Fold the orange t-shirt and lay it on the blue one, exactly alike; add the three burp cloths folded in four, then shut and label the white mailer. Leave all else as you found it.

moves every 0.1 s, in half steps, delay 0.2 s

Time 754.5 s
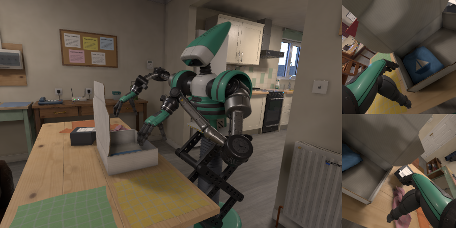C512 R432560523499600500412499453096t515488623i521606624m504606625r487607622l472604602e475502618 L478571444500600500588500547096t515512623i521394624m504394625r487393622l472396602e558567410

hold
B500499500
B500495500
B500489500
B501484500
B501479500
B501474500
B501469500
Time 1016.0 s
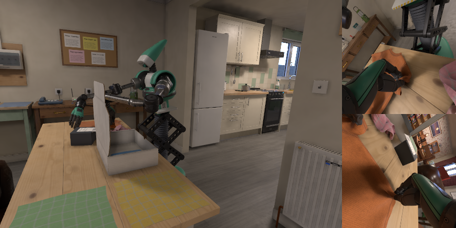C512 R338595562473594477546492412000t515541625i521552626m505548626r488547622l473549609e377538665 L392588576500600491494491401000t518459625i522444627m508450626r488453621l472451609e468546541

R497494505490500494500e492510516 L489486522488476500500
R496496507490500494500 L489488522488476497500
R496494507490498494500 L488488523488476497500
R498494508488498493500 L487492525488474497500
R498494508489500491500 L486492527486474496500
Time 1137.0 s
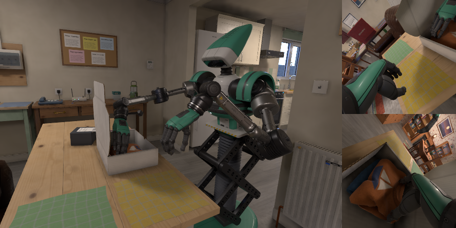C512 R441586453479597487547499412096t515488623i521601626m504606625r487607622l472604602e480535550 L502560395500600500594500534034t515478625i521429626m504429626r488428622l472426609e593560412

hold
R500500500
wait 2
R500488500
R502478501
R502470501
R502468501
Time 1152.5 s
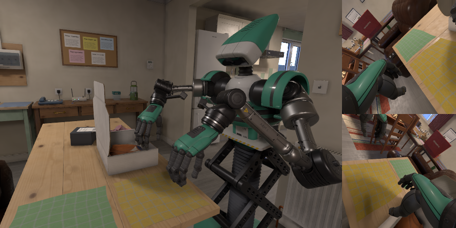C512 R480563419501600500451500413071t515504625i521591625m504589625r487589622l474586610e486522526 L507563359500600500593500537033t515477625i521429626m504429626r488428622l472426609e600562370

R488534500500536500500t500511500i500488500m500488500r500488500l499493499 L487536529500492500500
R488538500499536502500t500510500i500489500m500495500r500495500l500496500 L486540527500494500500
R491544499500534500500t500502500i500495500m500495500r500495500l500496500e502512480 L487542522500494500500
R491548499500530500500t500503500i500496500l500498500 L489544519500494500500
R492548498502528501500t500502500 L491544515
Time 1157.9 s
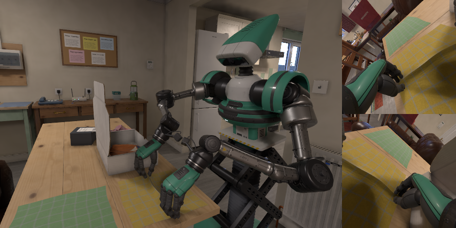C512 R475597418499600499412499453004t515535625i521553626m504554625r487554622l472556609e489536515 L500597370498600499588502547012t515469625i521439626m504445626r488446622l472446610e604574381

R499506502t501510497i499495498m500498499 Lt500491499i499508499m500505499
R499508502t503525490i498487495m500495496 Lt501489498i499508498
Rt505537482i497480491m501491494 Lt501493498i500505498m500501499
Rt506539479i498477489m501490494 Lt502478493i499510496m501505498
Lt504465485i498517493m501508496
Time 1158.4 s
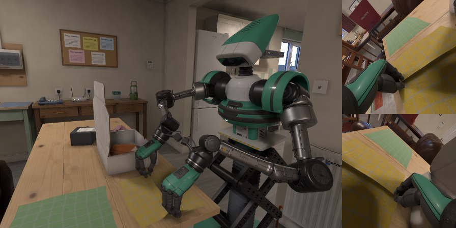C512 R475597418499600499412499453000t514538625i521551626m504550626r487547622l472549609e489536515 L500597371498600499588502547000t514465626i521447626m504452626r487453622l472451610e604574381

Lt505458478i498520490m501511494
Rt506538479m500489494
R497508501 Li497521489
hold
hold
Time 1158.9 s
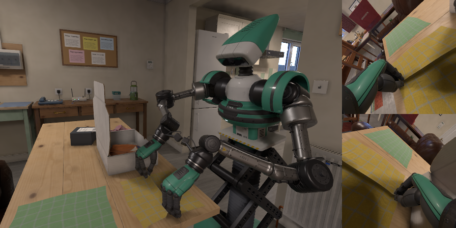C512 R475597418499600499412499453000t514540625i521550626m505551625r487547622l472549609e489536515 L500597370498600499588502547000t515460625i521448626m504453625r487453622l472451610e604574381

hold
L501508498
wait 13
R498496503502502501500 L499494497
R496484502 L499482497
R496470500 L499470497
R497462501 L502462497
R499460502 L502458497
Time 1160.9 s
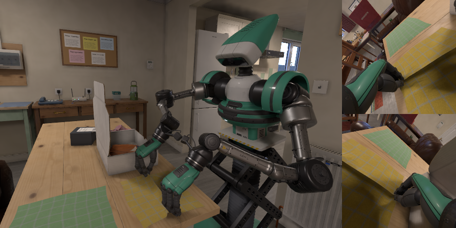C512 R475595418499600500411499454000t514540625i521551626m505551625r487547622l472549609e489536515 L500595370498600499588502547000t515459625i521447626m505453625r487453622l472451610e604574380

R497458501 L498456496
R494456499501500503500 L496454495
R492454498e496474500 L492452493499500502500
R489452495498500503500e497472498 L489450491
R485450493 L487450490498500503500
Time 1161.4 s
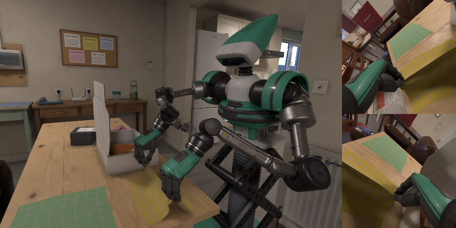C512 R474584418498600500411498454000t514540625i521551626m505551625r487547622l472549609e488531515 L499583370498600499588502547000t515459625i521447626m505453625r487453622l472451610e600571378

R481454493498500503500 L485456491
R479462492498500503500 L481460489498500503500
R477466488497500505500 L478466487497500505500
R475470487498500508500 L477470484496500507500
R473476486498500508500 L475474483496500507500
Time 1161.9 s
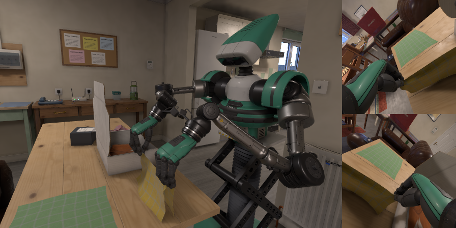C512 R469572416495600497411494454000t514540625i521551626m505550625r487547622l472549609e487526515 L495571367495600498588506547000t515459625i521447626m505453625r487453622l472451610e593567376

R473478486496500507500 L473476483496500507500
R471482487496500507500 L473482483494500506500
R474486489497500505500 L476486485494500506500
R484492492498500503500 L486492492
R494496499
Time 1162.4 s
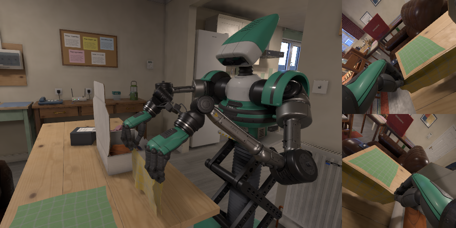C512 R462566412489599495412487454000t514540625i521550626m505550625r487547622l472549609e488524512 L487566363489599494588512546000t515459625i521447626m505453625r487453622l472451610e587564376

hold
hold
hold
hold
hold
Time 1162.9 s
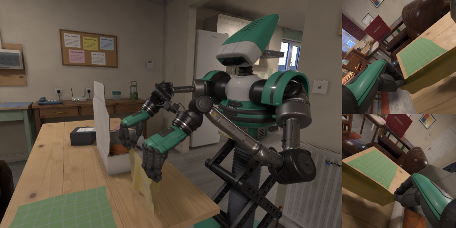C512 R461565411488599494412486454000t514540625i521550626m505550625r487547622l472549609e488523512 L486565363488599493588513546000t515459625i521447626m505453625r487453622l472451610e586564376

hold
hold
hold
hold
hold
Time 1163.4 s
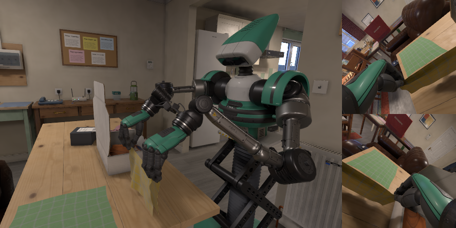C512 R461565411487599494412486454000t514540625i521550626m505550625r487547622l472549609e488523512 L486565363488599493588514546000t515459625i521447626m505453625r487453622l472451610e586564376

hold
hold
hold
hold
hold
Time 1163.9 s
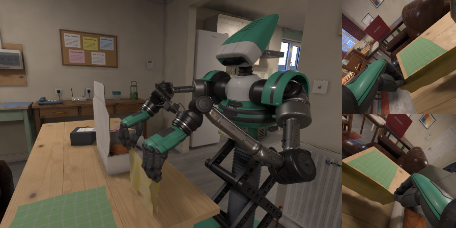C512 R461565411488599494412486454000t514540625i521550626m505550625r487547622l472549609e488523512 L486565363488599493588514546000t515459625i521447626m505453625r487453622l472451610e586564376

hold
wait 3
R502510501499500502500 L502510501499500502500
R502522501498500503500e500504504 L503520502499500506500
R503528502496500507500 L505526503498500508500
R508526502496500507500 L507528504496500507500
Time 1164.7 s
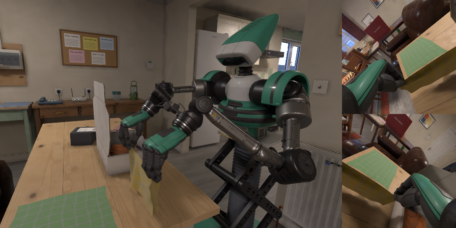C512 R461566411487599494412486454000t514540625i521550626m505550625r487547622l472549609e488524512 L486566363488599493588514546000t515459625i521447626m505453625r487453622l472451610e587564376

R516526508495500509500 L514528508495500509500
R521528512494500510500 L521528512494500510500
R526528516495500511500 L525528513494500510500
R528528515495500511500 L528528515495500511500
R530530516494500510500 L530528516495500511500
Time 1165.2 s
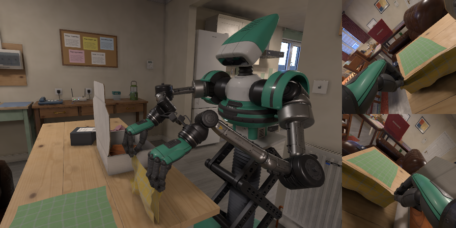C512 R464573412480597489414477455000t514540625i521550626m505550625r487547622l472549609e488527514 L489573364480597489586523545000t515459625i521447626m505453625r487453622l472451610e596570378

R527530517493500512500 L530530516494500510500
R529532518494500513500e501516510 L529530518493500512500
R530530516494500513500e502514508 L530530516493500512500
R530528516493500512500e502518508 L530530516493500512500
R532528517494500510500 L530528516494500513500
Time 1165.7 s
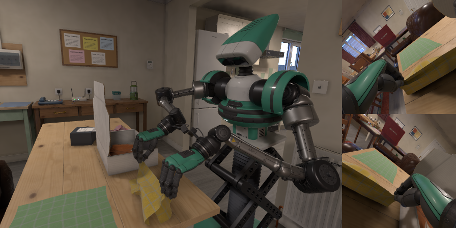C512 R471581416469594484417465457000t514540625i521550626m505550625r487547622l472549609e488533518 L496581368469594484583535544000t515459625i521447626m505453625r487453622l472451610e611575382

R531530519495500511500 L530528516494500513500
R529526518494500513500 L529524518493500512500
R527524517492500514500 L529524518493500512500
R527522514493500512500 L528522515493500512500
R525520513495500511500 L527520514494500510500
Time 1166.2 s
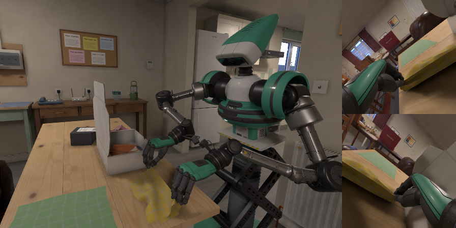C512 R478588420459589479421454459000t514540625i521550626m505550625r487547622l472549609e489538519 L503588372459589479579546542000t515459625i521447626m505453625r487453622l472451610e626578388

R525518513495500511500 L523518512494500510500
R522518513495500509500e505512496 L521518512497500510500
R517514510496500507500 L517514510498500508500
R510506506497500505500 L511508505497500505500
L503502502
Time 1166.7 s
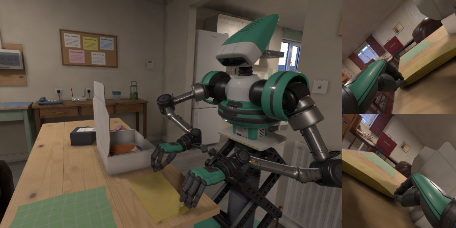C512 R486594424449582474427443462000t514540625i521550626m505550625r487547622l472549609e491544519 L511594376450582474573557538000t515459625i521447626m505453625r487453622l472451610e638579398

L500500500
hold
Lt505463479r500499500
R500498500t504526487i499488494m500497497r500506501l499505501 L500498500t504475487i499513494m500502497r499494500l499495500
R500496500t502502497i500506499m499511500r500513501l498513501 L500496500t501499497i500493500m499485501r499485501l498486501e500494493
R500494500t501484500i500517500m499517500r499521500l499520500 L502494501t500517500i499485500m499479501r500477500l499479500
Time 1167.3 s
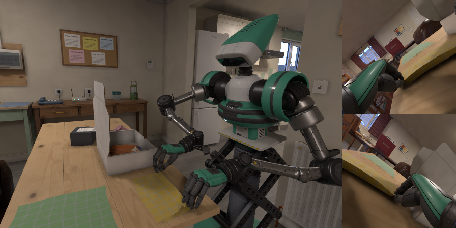C512 R487595424448581473428441463000t514540625i521550626m505550625r487547622l472549609e491544519 L512595377448581473571559538000t515459625i521447626m505453625r488453622l472451610e640580400

R502494501t501480501i499520500r500516500l500519500 L502494501t499522501i498483500m500477501r500482500l500483500
R505496503t500480502i500518500m500513501r501508499l501511499 L503496502t499522501i499485499r501490499l501491499
R505494503t500492500i500508499r501506499l501506499 L505494503t500509500i500494499m500494499r501496499l501494499
R507494504i500501500m500504500l501502499 L509494505
R511494505m500501500 L510494506t500499500
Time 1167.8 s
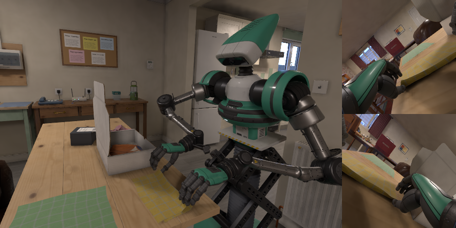C512 R487594425448581473428441463029t515524624i521570626m504567625r487568622l471571610e491544519 L512594377448581473571559538031t515476624i521430626m504430626r487431622l471430610e640579399

R513490506 L512490507r500499500
R514488508 L513488506
R514484508 L513484506
R513478506 L512478507
R510470503 L510470506
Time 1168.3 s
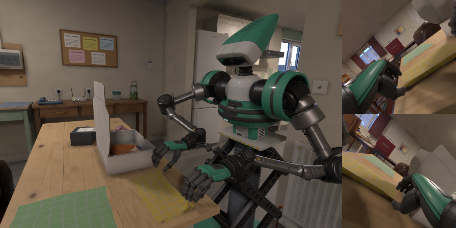C512 R490592426448581473428441463034t515522624i521571626m504571625r488572621l473573609e491544520 L515592378448581473571559538034t515478624i521429625m504429625r488429621l472426609e643578400

R507468504e493484500 L509468505
R505480503 L505480503
hold
R500498500 L500498500
hold
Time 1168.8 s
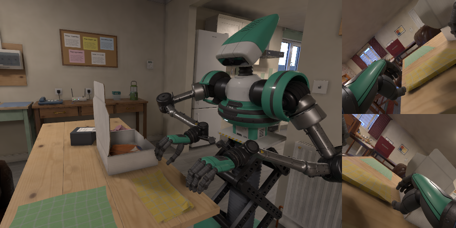C512 R493585427448581473428441463034t515522624i521571626m504571625r488572621l473573609e490542520 L518585380448581473571559538034t515478624i521429625m504429625r488429621l472426609e645576398

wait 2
R498496499504492498500 L494496494500508496500
R498490499508484495500 L488494488502514492500
R498488496508482495500 L483492485501518491500
R499488497506480494500 L483490485501522491500
R498486496509478494500 L482488484502524489500
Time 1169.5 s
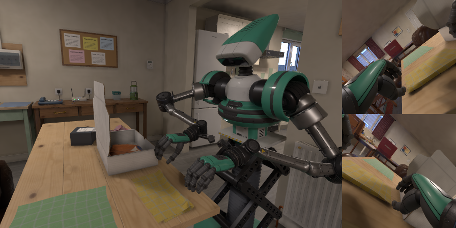C512 R492584427450582472430443457034t515522624i521571626m504571625r488572621l473573609e489539523 L516584379449582476575557534034t515478624i521429625m504429625r488429621l472426609e644573392

R499486495510476492500 L481488486505524489500
R497486493510476492500e493466531 L479490485503524488500
R496488495510474492500e495462527 L479490485503526488500
R497488493510474492500 L479490485503528488500
R498488492512472491500 L479490485503528488500
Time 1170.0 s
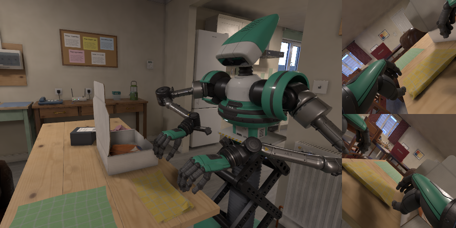C512 R492581426462587470437452439034t515522624i521571626m504571625r488572621l473573609e488532530 L511582375454588488586548517034t515478624i521429625m504429625r488429621l472426609e638558372

R498490492512470491500 L478492482504530486500
R498492492510470492500 L478494482504530486500
R496494491510470495500 L476494485501532487500
R497496489512468496500 L476498490498534487500
R497498489513468498500e499458495 L472498492497534489500
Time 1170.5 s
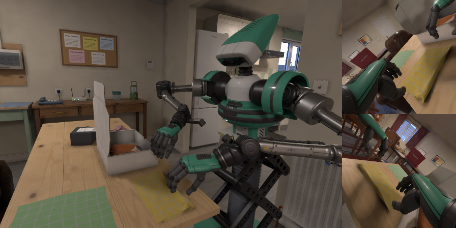C512 R492579424475592471452462421034t515522624i521571626m504571625r488572621l473573609e487523537 L506580371463593500593537496034t515478624i521429625m504429625r488429621l472426609e629543361

R497500489512466503500e499454486 L471498494495534490500
R496498488511466502500 L472498497494534491500
R497498486512468500500 L472498497495534490500
R497498486511468502500 L471498498495534490500
R498498485511466502500 L471498501493534489500
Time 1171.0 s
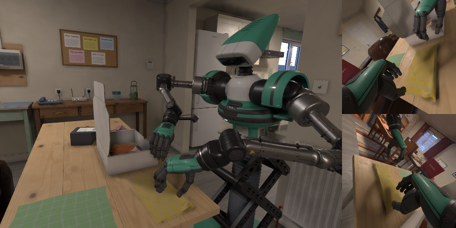C512 R492579420485596477481474405034t515522624i521571626m504571625r488572621l473573609e487512535 L498580369476597507589525463034t515478624i521429625m504429625r488429621l472426609e613548361

R498498485511470502500e512428449 L475498503494532491500
R497496486511472502500e514448454 L478498505494528491500e464498506
R499498486511472502500e505486468 L479500508495528490500e438488509
R502498480511472502500e493526481 L478498510495530490500e433484513
R505498480509472501500e490544482 L479496515495528492500
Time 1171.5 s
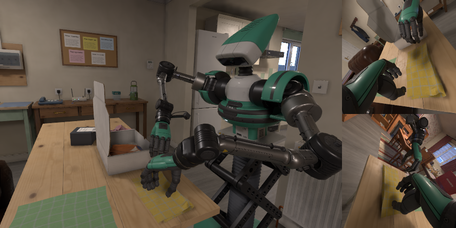C512 R491579417489598483511484402034t515522624i521571626m504571625r488572621l473573609e489496523 L491580370487599507576515436034t515478624i521429625m504429625r488429621l472426609e595549362

R509506482509474501500e491544483 L483502520494524491500
R511506474507478504500 L480504525494520494500
R515512467504482505500 L477510535495516497500
R518520462505486503500 L474518543495514497500
R519522460505486503500 L472518546495514497500
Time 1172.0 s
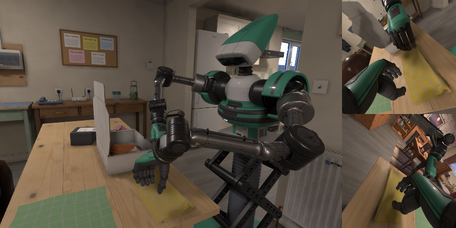C512 R492579411491599489534493406034t515522624i521571626m504571625r488572621l473573609e488505517 L486580374497600504558506419034t515478624i521429625m504429625r488429621l472426609e579545367

R519524460502488504500 L474518547495512497500
R518522462502490504500 L475518546497510498500
R513514475502492504500 L483510532498508499500
L493504515
hold
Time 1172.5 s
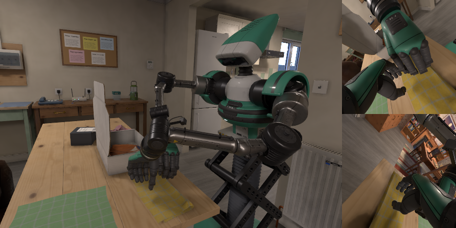C512 R497585400489599492545498411034t515522624i521571626m504571625r488572621l473573609e489512504 L479585387500600501548500412034t515478624i521429625m504429625r488429621l472426609e570546374

hold
R502510501e501500498 L504510500
R503522502e500504496 L508522502
R505530503e499512497 L510530503
R507534504e500514496 L510534503
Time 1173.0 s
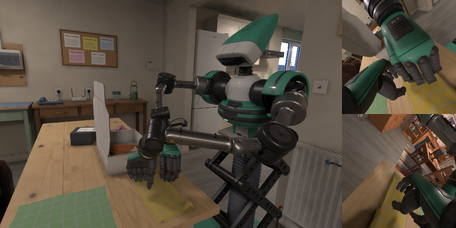C512 R498587399488599492547499412034t515522624i521571626m504571625r488572621l473573609e490512503 L479587389500600500546500411034t515478624i521429625m504429625r488429621l472426609e569546375

R505530503498502499500 L510530503
R504526505 L510524503499500502500
R503514502 L508516502
R502504501
hold
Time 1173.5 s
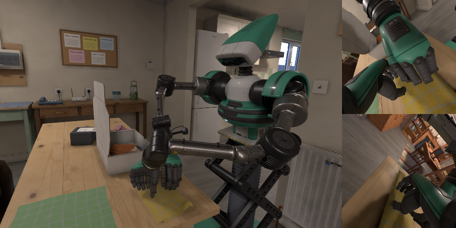C512 R499594400489599492546498411034t515522624i521571626m504571625r488572621l473573609e490516502 L481594389500600500547500412034t515478624i521429625m504429625r488429621l472426609e572550374

hold
R502500501
R500502500 L499502502
R500506500 L499504502
R500506500 L500506500
R500506500 L500506500
